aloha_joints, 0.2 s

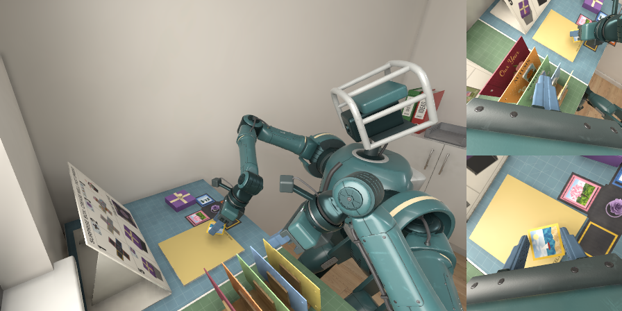R joints 110 16 -108 103 -105 82 108, 504 -51 63, 50 -17 -85, -34 -94 -1, 55. L joints 75 59 -28 120 -81 101 14, 407 226 245, 42 -41 -81, -70 -71 -1, 0. Torso joints 247. Base. Camera 576 592 624, -18 -89 -42, -98 18 3
[1.306, 1.026, -0.489, 2.088, -1.421, 1.765, 0.248, 0.00, 1.917, 0.285, -1.892, 1.793, -1.834, 1.430, 1.883, 0.50, 0.247, 0.000, 0.000, 0.000]

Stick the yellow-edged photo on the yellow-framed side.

[1.308, 1.025, -0.490, 2.088, -1.422, 1.766, 0.250, 0.00, 1.942, 0.500, -1.906, 2.027, -1.906, 1.305, 1.657, 0.47, 0.247, 0.000, 0.000, 0.000]
